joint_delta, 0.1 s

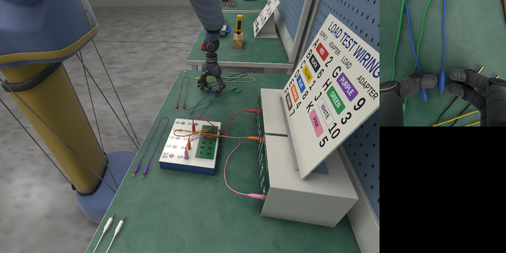R joints 84 7 -119 88 -57 -6 28, 708 109 805, 3 5 -100, -80 60 1, 19, tips 0 -22 158, 15 20 160, -15 20 160. Torso joints 848. Base. Camera 640 -906 1416, -5 76 -65, 100 2 -5

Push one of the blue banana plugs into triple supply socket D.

R500500500500500499500490t500505500i500495500m500495500 B500500500
